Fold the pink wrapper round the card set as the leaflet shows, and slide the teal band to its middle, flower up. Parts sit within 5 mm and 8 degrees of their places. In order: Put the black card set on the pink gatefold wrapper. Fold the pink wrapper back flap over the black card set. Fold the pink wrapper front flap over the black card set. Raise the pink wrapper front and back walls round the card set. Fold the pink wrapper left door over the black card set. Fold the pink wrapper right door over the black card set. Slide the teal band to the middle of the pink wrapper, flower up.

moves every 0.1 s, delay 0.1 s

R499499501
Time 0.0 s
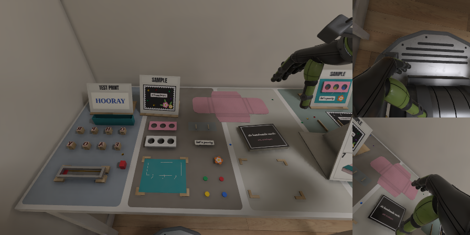C545 R576558333500600500489500599096t515488623i521606624m504606625r487607622l472604602e626558275 L475731240567568469535435433096t515512623i521394624m504394625r487393622l472395602e442623193 E494546

E490499
E465496
E432492
E404488
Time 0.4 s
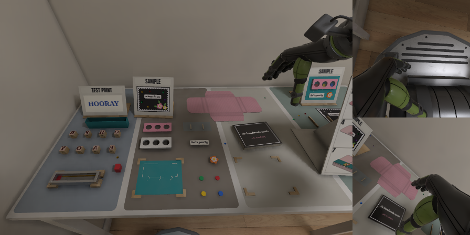C545 R563558341500600500477500597096t515488623i521606624m504606625r487607622l472604602e619558290 L474732236570568477543435437096t515512623i521394624m504394625r487393622l472395602e447623187 E487545

E391487
L499499500 E399488
E426491
hold
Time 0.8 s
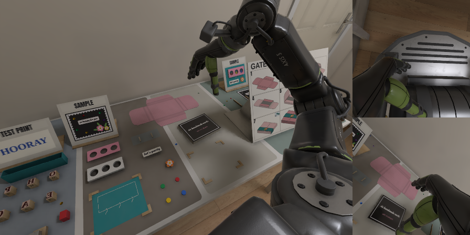C542 R515559356500600500442500581096t515488623i521606624m504606625r487607622l472604602e587559330 L474733225573568505563435458096t515512623i521394624m504394625r487393622l472395602e467624169 E464542

R498500500
hold
hold
hold
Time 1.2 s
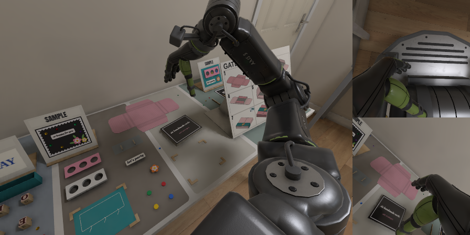C541 R503559357500600500434500575096t515488623i521606624m504606625r487607622l472604602e577559338 L474733222572568512567435465096t515512623i521394624m504394625r487393622l472395602e474624165 E459541

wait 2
R499498500 L500498500
R499493500e500494500 L500494500e500494500
R498487500e500487500 L500488500e499488501
R498481500e501481500 L499481501e499482501
R498477500e499479501 L499476501e501478499
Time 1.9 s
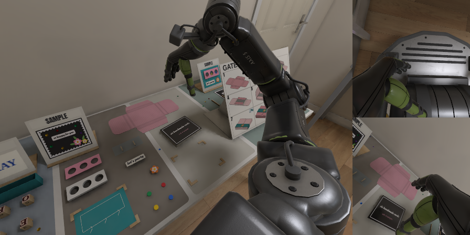C541 R503559357500600500434500575096t515488623i521606624m504606625r487607622l472604602e577558338 L474733222572568512567435465096t515512623i521394624m504394625r487393622l472395602e474623165 E459541

R499473500e497477502 L499473500e503476497
R499474501e497478501 L499475500e503477498
R499477500e499478501 L499477500e501479500
R498478500e500478500 L500479500e500479500
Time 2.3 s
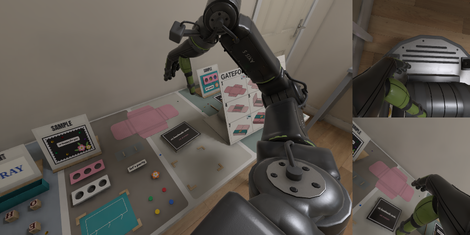C541 R503558357500600500434500575096t515488623i521606624m504606625r487607622l472604602e576559339 L474731222572568512567435465096t515512623i521394624m504394625r487393622l472395602e475623164 E459541

R498480500e502479499 L500480500e499480501
R499480500e502479499 L500480500e499480501
R499479500e501479499 L499479500e499480501
R499477500e500479500 L499478500e500479500
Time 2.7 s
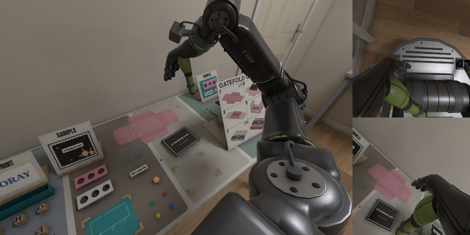C541 R503558357500600500434500575096t515488623i521606624m504606625r487607622l472604602e576558338 L474731222572568512567435465096t515512623i521394624m504394625r487393622l472395602e474622164 E459541

R498478500e500479500 L499479500e500479500
R498479500e501479500 L500479500e500480501
R499479500e501479499 L500479500e500479501
R499479499e501479499 L499478500e500479501
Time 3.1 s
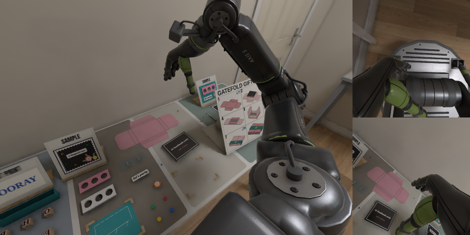C541 R503558357500600500434500575096t515488623i521606624m504606625r487607622l472604602e576558338 L474731222572568512567435465096t515512623i521394624m504394625r487393622l472395602e475622164 E459541

R499481499e503479499 L499481500e498480502
R499486500e505481497 L500486500e496483504
R499492500e504488498 L500493500e497490503
Le500497501
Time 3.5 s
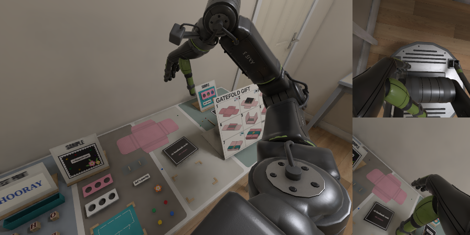C541 R503559357501600500434500575096t515488623i521606624m504606625r487607622l472604602e577559338 L474732222573568513567435465096t515512623i521394624m504394625r487393622l472395602e474624165 E459541

hold
hold
hold
L498497500501500499500t500499500i500501500m500501500r500501500l500501500
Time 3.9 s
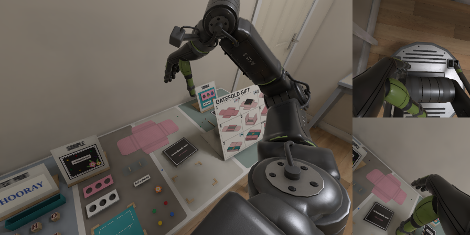C541 R503560357500600500434500575096t515488623i521606624m504606625r487607622l472604602e577559337 L474733222572568512567435465096t515512623i521394624m504394625r487393622l472395602e474624165 E459541

L494490501507502498500t500496501i500502501r500502500l500502501e482498487
L489482501513504497500t500489503i500506502m500504501r500506500l500504502
L487476500517506498500t500496501i500504501m500505500l500502501e472491475
L487472499520507498500e484490478
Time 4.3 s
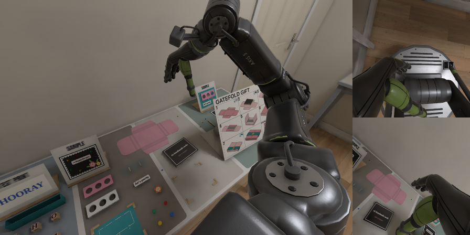C541 R503560357500600500434500575096t515488623i521606624m504606625r487607622l472604602e577559337 L472729223574565516564437457096t515508624i521396625m504395625r487396622l472398603e467623160 E459541

L488467496524507500500t500499499i500502499m500504499r500504500e497488480
L489463494527506503500i500499499m500504500l500502501e508486481
L492461490527506507500t500496500m500505500r500505500l500505503e519485483
L494461489527505510500i500496498m500504500e525486487
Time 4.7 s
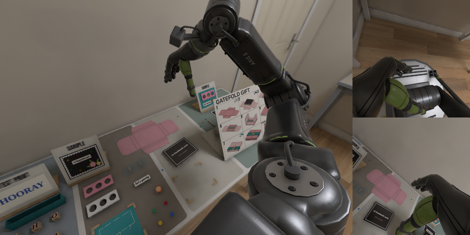C541 R503560357500600500434500575096t515488623i521606624m504606625r487607622l472604602e578559337 L468716222576558529559456432086t515504624i521405627m504401625r487401622l472399604e465618151 E459541

L496460487527505512500t500497500i500501498m500501500
L497460486527504513500t500488501i500498499m500502500r500501500
L497460486526504513500t500496500i500495498m500505500r500505500l501503501
L497459487526504514500t500498500i500500499l501504501
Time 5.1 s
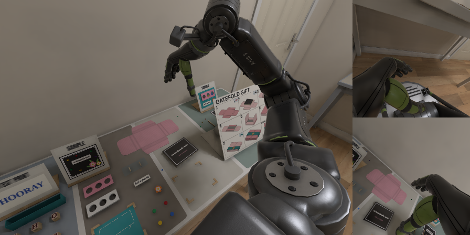C541 R503560357500600500434500575096t515488623i521606624m504606625r487607622l472604602e577559338 L465699217569556545557496418079t515499625i521406627m504404625r487404621l472404607e475612146 E459541

L496457489525503515500t500500499i500508499m500505500r500505500l500503501e509489492
L495455492525503515500t500494500i500503501m500501500r500501500e506489491
L493452495524503515500t500481499i500506501m500505500r500502500l500502501e506491493
L490448500524503516500t500498500i500503500r500504500l500504501e507491495
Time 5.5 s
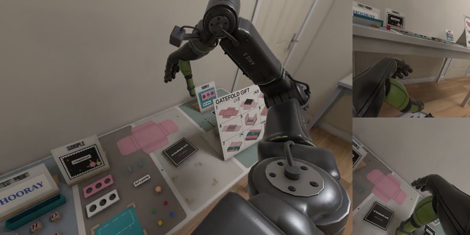C541 R503559357500600500434500575096t515488623i521606624m504606625r487607622l472604602e577559338 L463680214560551562549537421070t515495624i521408626m504410625r488410621l472407608e479607143 E459541

L486447507522502515500t499500500i500507499m500505500r500505500l500506501e505492496
L482446514518502514500t500505500i500506499m500504500r500505500
L478448521514502512500t500499500i500507499m500505500r500505500l500505500
L476450527511501510500t501491499i500501500m500502500l500503500
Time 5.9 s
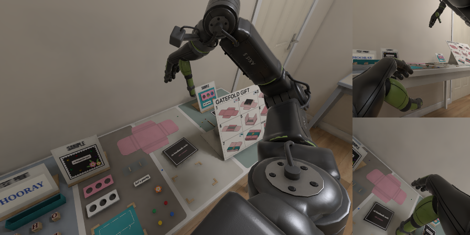C541 R503560357500600500434500575096t515488623i521606624m504606625r487607622l472604602e578559338 L457658217551543574534569437060t515489625i521414626m504415625r488414621l472413609e481603141 E459541

L473453532507500508500t500497500i500503500m500504500r500504500l500504500
L472456536504499506500t500491499i500506500r500503500e487507500
L471459539501499504500t501483497i500513499m500507499r500504500l500504500
L470460540499498503500t500499500i500501500m500501500r500503500
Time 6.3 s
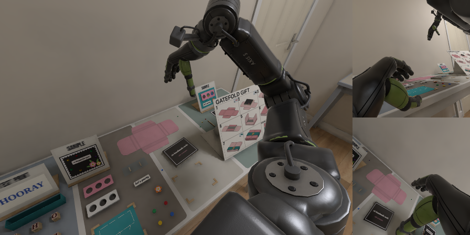C541 R503560357500600500434500575096t515488623i521606624m504606625r487607622l472604602e578559338 L446638231546541579523580444049t515484624i521419625m504419625r488419621l472418609e478605140 E459541

L469462541498498503500t500493500i500504500m500504500r500504500l500503500
L470465540498498502500t499508502i500499501
L475472534498498501500t500501500i500502500m499500500l500502500e461512507
L482481523498498501500t500505500m500501500r500501500
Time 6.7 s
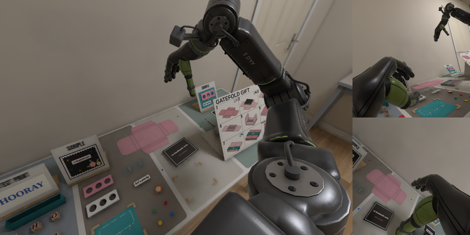C541 R503559357500600500434500575096t515488623i521606624m504606625r487607622l472604602e578559338 L434621248543545578521579443036t515476624i521425625m504424625r488423622l472421609e464611143 E459541

R499499499 L490489513t500503500r500501500
L496495505
hold
hold
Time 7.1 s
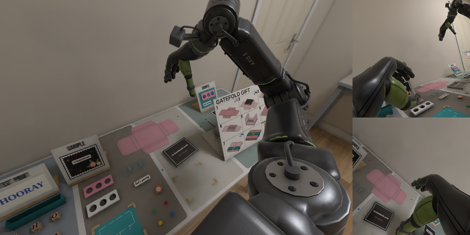C541 R503560357501600500434500575096t515488623i521606624m504606625r487607622l472604602e578559337 L429616255542547578521578442041t515481624i521426625m504425625r488424622l472423609e455613144 E459541

hold
hold
L499500499
hold
L499500499
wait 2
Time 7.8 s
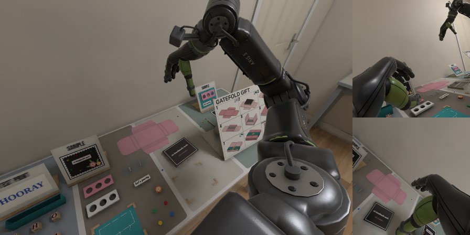C541 R503560357500600500434500575096t515488623i521606624m504606625r487607622l472604602e578559338 L429616255542547578521578442041t515481624i521426625m504425625r488425622l472423609e456613144 E459541

B501500499
B509496489
B522490472
B536484456
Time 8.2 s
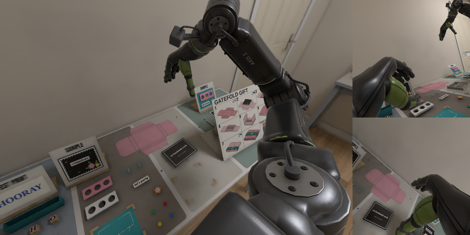C541 R503559357500600501434500575096t515488623i521606624m504606625r487607622l472604602e576559339 L429616255541546578521579442041t515481624i521426625m504425625r488425622l472423609e456613145 E459541

B543481448
B542481449
B533485459
B518492477
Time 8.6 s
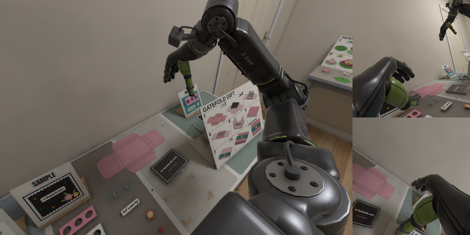C542 R503560356501600499434501575096t515488623i521606624m504606625r487607622l472604602e579559335 L429616254542547578521578441041t515481624i521426625m504425625r488425622l472423609e457613142 E459541

hold
hold
hold
hold
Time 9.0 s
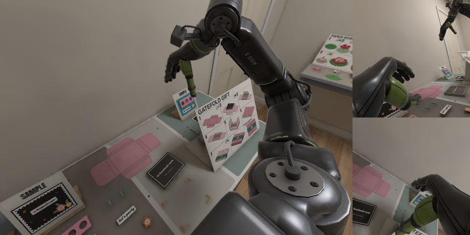C541 R503559356500600501434500575096t515488623i521606624m504606625r487607622l472604602e577559339 L429616255541546578521579442041t515481624i521426625m504425625r488425622l472423609e455613146 E459541

hold
hold
hold
hold
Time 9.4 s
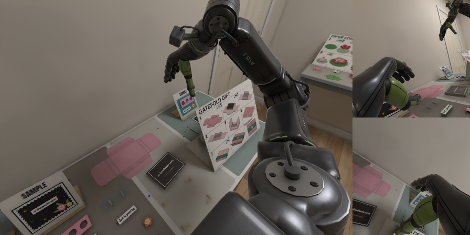C541 R503560357501600500434501575096t515488623i521606624m504606625r487607622l472604602e578559337 L429616255542547578521578442041t515481624i521426625m504425625r488425622l472423609e456613144 E459541

hold
hold
E510502
E535508
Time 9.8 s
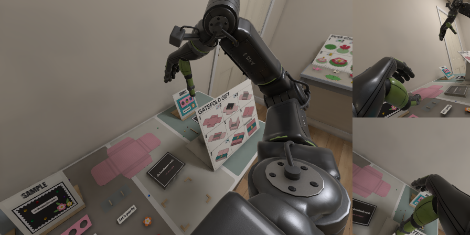C541 R503559357500600500434500575096t515488623i521606624m504606625r487607622l472604602e578559338 L429616255542547578521579442041t515481624i521426625m504425625r488425622l472423609e455613145 E459541

E568516
E596523
E608525
E600523
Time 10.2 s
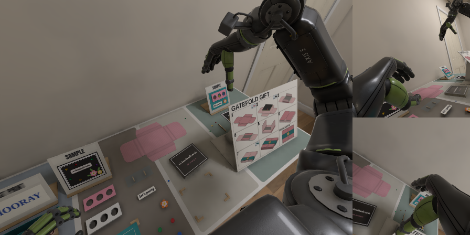C546 R547558349500600500464500593096t515488623i521606624m504606625r487607622l472604602e610558306 L442614279566547559500578438041t515481624i521426625m504425625r488425622l472423609e429611166 E479546

E571516
hold
hold
hold
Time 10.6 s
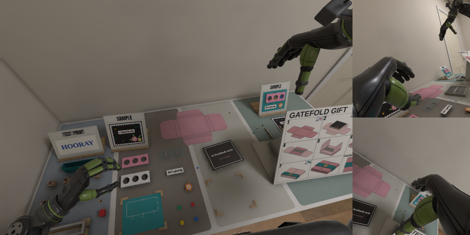C549 R574557336500600500487500599096t515488623i521606624m504606625r487607622l472604602e625556278 L455613292578547542485578440041t515481624i521426625m504425625r488425622l472423609e416610185 E492549

hold
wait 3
Rt500499499i500502499
Rt500492497i500509496m500505498r500502499
Rt498485492i500516491m500513492r500510495l499505497
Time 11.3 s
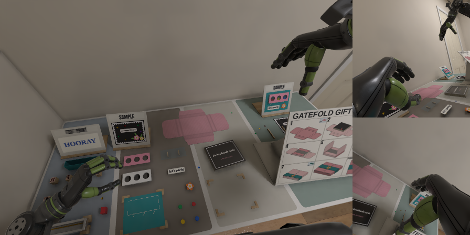C549 R575557335500600500488500599096t515488623i521606624m504606625r487607622l472604602e625556277 L456613293578547541485578440041t515481624i521426625m504425625r488425622l472423609e416610186 E493549

Rt499480487i500522485m500519487r500513492l499511492
Rt500483487i500515488m500518486r500520485l498518484
Rt500490491i500511489m500513490l499514487
Rt501495495
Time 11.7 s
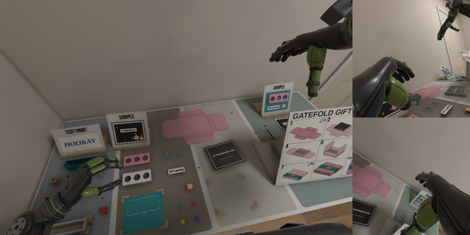C549 R575557335500600500488500599096t514466610i521625612m504626612r487624611l470618592e625556277 L456613293578547541485578440041t515481624i521426625m504425625r488425622l472423609e416610186 E493549

Rr500504496l499504495
Rt501500500i500500499m500499500r500501499 Lt500499500m500501500r500501500l500501500
R496499499499500502500t500501500i500499500m500499500 L500499501
R490498498497500506500i500499501m500498501l501500500e501495499 L501499503500500501500i500501500l500502500
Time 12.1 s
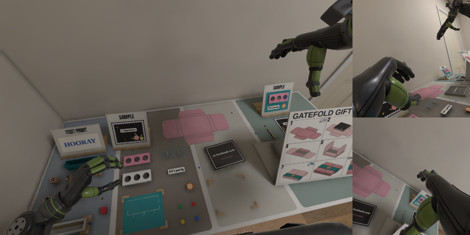C549 R574557335499600499488501599096t515464607i521629607m504630609r487630605l470623586e625557277 L456613293578547541485578440040t515481624i521426625m504425625r488425622l472423609e416610187 E493549

R480496496495500513500t500502501r500498502e500494500 L502499506501501502500t500497500i500502500r500502500
R470494494492501520500t500507504i500497502m500498501r500495504l501498502e497501506 L504499509502501503500t500491499i500505500m500502500r500503500l500503500
R463494492490501525500t500504504i500499501m500500501 L505499512502501503500t500496500i500502500m500501500r500503500
R459494492489501527500t500508506i500495503m500497501r500496504l501498503 L505499513502501503500t501486497i500507498m500505499r500504500l500504500
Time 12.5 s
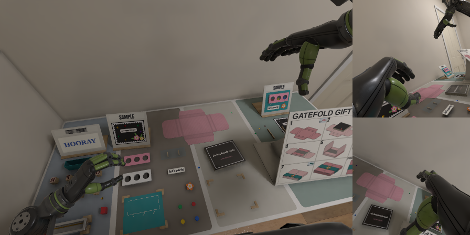C549 R564555333478597490488507599096t515468609i521627609m504628610r487627608l471621588e625556278 L458613296577549541481579441033t515476624i521429625m504427625r488428622l472426609e414611189 E493549

R458493492489501528500t500499501i500497503m500496504r500497503l500499501 L506498512502501503500t500500501i500502500m500501500
R458494491489501528500t500501502i500496504r500496503l500499501 L506498512502501504500t500493498i500505499m500502499r500504500l500504500
R459494491489501529500t500500501i500497503m500497504r500496503l500498502 L506498512502501504500t499504501i501501501m500503501r500502500
R460494491489501528500t500502502i500496504m500496504r500496503l501497503 L506499512502501504500t500501501i501502501r500503500l501503500
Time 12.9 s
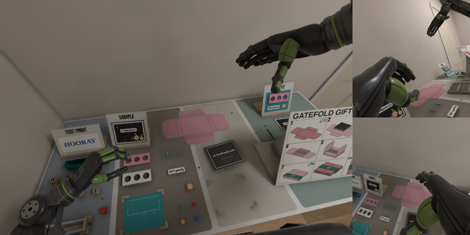C549 R545552328441577477484517597096t515470613i521624612m504624613r487622611l471619591e623560280 L460613301575552541476579444023t515470623i520433625m504429624r488432622l472430609e411614195 E493549

R465493492487502527500t500503502i500495504m500495504 L506499512502501504500m500503501
R472490495485502526500t500503501m500495503 L506498512502501503500t500499500i500501500m500501500r500503500l500502500
R480487498482502524500t500503501 L505498513502501503500t501490497i499506498m500503499
R488484500480502522500t500503501i500496502m500498501 L505498513502501504500t500499500i500501500m500501500r500501500l500501500
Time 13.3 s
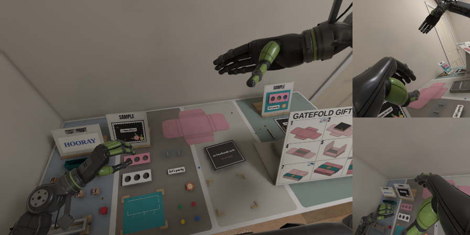C549 R530547325416542466478530593096t515474615i521619617m504619618r487619614l472616593e622567280 L463612307573554541471580447022t515471624i521435625m504432625r488435621l472432609e409616202 E493549

R492482500480503521500t500508503i500494502m500497501 L506499512502501504500t500496499i500503499m500502499
R492482500479503521500t500500501i500500499m500501500 L506498512502501503500t500493498i500504499m500502499
R492482500479502521500t500498500i500503499m500501500 L506498512502502503500t501488496i500507498m500503499e492500518
R492481500479502521500 L506498512502502504500t501492498i500504499e491499518
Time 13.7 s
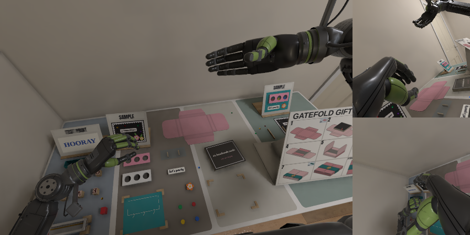C549 R525537326407497463467551580096t515477617i521617617m504618618r487619614l472616594e621573280 L466612313571557541465579450008t516461621i521441624m504435624r488435621l473433609e406617212 E493549

R492481499479502521500 L506499512501501504500t499510503i500495502m500500501
R491481498479502521500 L506498512501501504500i500493502
R492483499478502521500 L506498512502501504500t499511503
R494485500478502521500 L506498511503501503500
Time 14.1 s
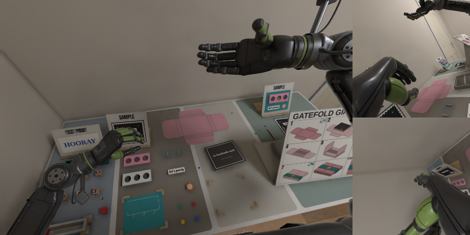C549 R522529326412463471454560565096t515475616i521618617m504619618r487619614l472616594e620577279 L469612318569560541460578452017t515469624i521437625m504435625r488435621l473433609e404617218 E493549

R498489504478502520500 L506498511502501503500
R502493508477502519500 L506498512502501504500
R506498512477501519500 L506498512502501504500
R510502515477501518500 L506498512502501503500
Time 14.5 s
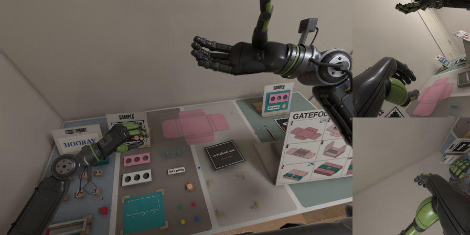C549 R523524330427432492437563545096t515475616i521618617m504619618r487619614l472616594e619581276 L471612324566563542455577456020t515470624i521436625m504435625r488435621l473433609e404618225 E493549

R511504516476501518500 L506498512502501503500
R511504516476500518500 L506498512502501504500
R511503516476500518500 L506499511502501504500
R511502516476501518500 L506498511502501504500
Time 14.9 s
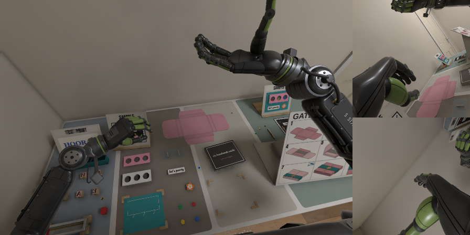C549 R529525338448417520420556524096t515475616i521618617m504619618r487619614l472616594e618587273 L474612329563565542450576458020t515470624i521436625m504435625r488435621l473433609e404618233 E493549

R511502516476501518500 L506498511502501504500
R511501515477500518500 L506498511502502503500
R508501511483500513500 L505498508502501502500
R503500505492500505500 L502498503501500501500
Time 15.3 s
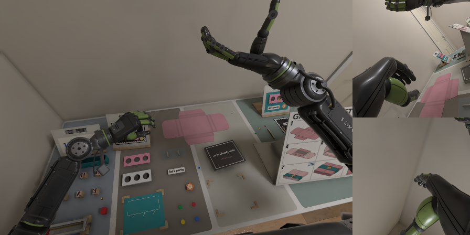C549 R535527347472419552407537508096t515475616i521618617m504619618r487619614l472616594e619587271 L477611335561567543445574462020t515470624i521436625m504435625r488435621l473433609e406618241 E493549

hold
R499498498500500500500 L499499499
R499499498
hold
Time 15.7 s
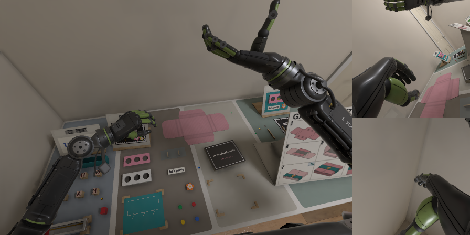C549 R535527348473420553407536507096t515475616i521618617m504619618r487619614l472616594e619586271 L477612335560567543445574462020t515470624i521436625m504435625r488435621l473433609e406618241 E493549

hold
hold
R499497497 L500498498
hold
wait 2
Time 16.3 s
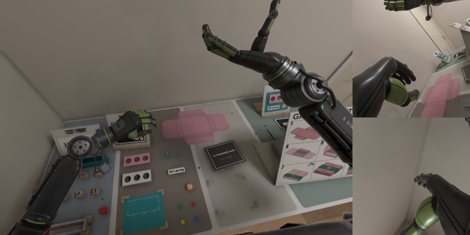C549 R535526347473420553407536507096t515475616i521618617m504619618r487619614l472616594e619586271 L477611335560567543445574462020t515470624i521436625m504435625r488435621l473433609e406618241 E493549

R504502506490501507500 L502499505501501502500
R509505513480501515500 L505499510502501503500
R511511513476501518500 L506498512502501504500
R510518510476502518500 L506498512502501504500
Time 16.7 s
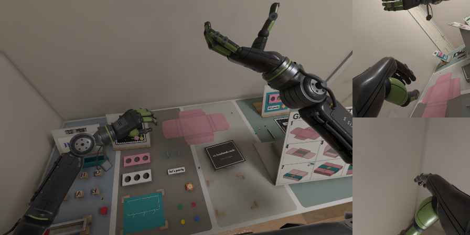C549 R537528351481426565404527503096t515475616i521618617m504619618r487619614l472616594e620585271 L478611337559568543443573463020t515470624i521436625m504435625r488435621l473433609e406618244 E493549

R509526507476503518500 L506498512502501503500
R508531505476503518500 L506498511502501503500
R508533505477503518500 L506498511502502504500
R509533505477504518500 L506498512502502504500
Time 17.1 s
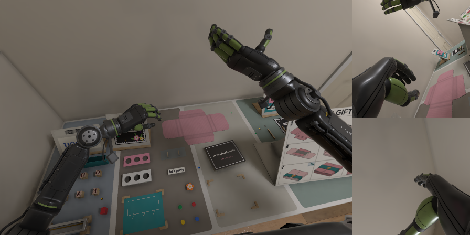C549 R543540356501451587400501502096t515475616i521618617m504619618r487619614l472616594e621586267 L481611343556570544438571466020t515470624i521436625m504435625r488435621l473433609e408617251 E493549

R509533506476504518500e495512494 L506499512502501504500
R509532506476503518500 L506498511502501504500
R510532506476503518500 L506498512502501503500
R510532506476504518500 L506498512502501503500
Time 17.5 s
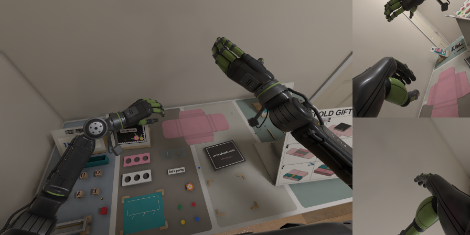C549 R547556359515487598404476511096t515475616i521618617m504619618r487619614l472616594e619591264 L484611348553572545433568470020t515470624i521436625m504435625r488435621l473433609e410616258 E493549

R510532506476504518500 L506498511502501504500
R509532505477504518500 L506498511502501504500
R508533499477506517500 L506498512502501503500
R506534492476507516500 L506498512502501503500
